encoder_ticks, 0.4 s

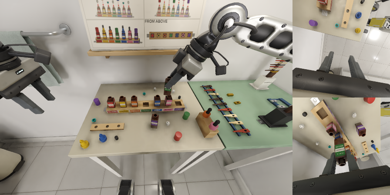R joints 95 48 -79 112 -77 75 -9, 423 -89 172, 12 44 -89, -97 26 0, 28. L joints 105 78 -83 125 106 -106 -37, 319 311 172, 0 0 -100, -100 -5 0, 43. Torso joints 368. Base. Head 0 45. Camera 121 0 393, 71 0 -71, 0 -100 0
3133,2589,1144,3321,1174,2904,1941,28,3246,2934,1108,3475,3255,840,1624,43,368,0,0,2048,2046,2560

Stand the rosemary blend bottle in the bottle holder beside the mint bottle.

3068,2449,1133,3241,1170,2878,1786,0,3246,2934,1108,3476,3255,840,1624,43,368,0,0,2048,2046,2560
